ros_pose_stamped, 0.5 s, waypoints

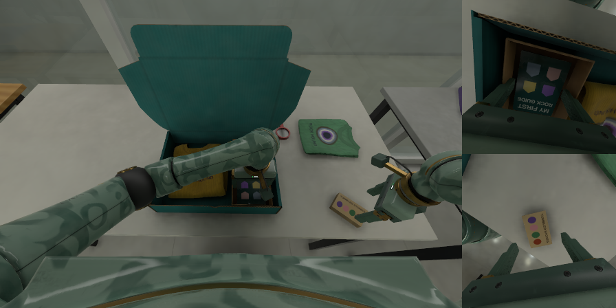R 278 -375 83, 7 7 -99, 75 -66 1, 86. L 360 -65 32, -1 0 -100, 0 100 0, 94. Base. Head 0 57. Camera 134 0 565, 54 0 -84, 0 -100 0
right_pose: {position: {x: 0.2784, y: -0.3747, z: 0.0826}, orientation: {x: -0.910, y: -0.412, z: -0.048, w: 0.018}}
right_gripper: {position: 0.0859}
left_pose: {position: {x: 0.3601, y: -0.0647, z: 0.0318}, orientation: {x: -0.002, y: -1.000, z: 0.000, w: 0.003}}
left_gripper: {position: 0.0936}
base: {forward: 0.0000, left: 0.0000, turn_left: 0.000}
head: {pan: 0.000, tilt: 1.000}

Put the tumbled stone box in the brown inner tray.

right_pose: {position: {x: 0.2782, y: -0.3748, z: 0.0828}, orientation: {x: -0.910, y: -0.412, z: -0.048, w: 0.018}}
left_pose: {position: {x: 0.3606, y: -0.0646, z: 0.0510}, orientation: {x: -0.002, y: -1.000, z: 0.001, w: 0.003}}
head: {pan: 0.000, tilt: 0.998}
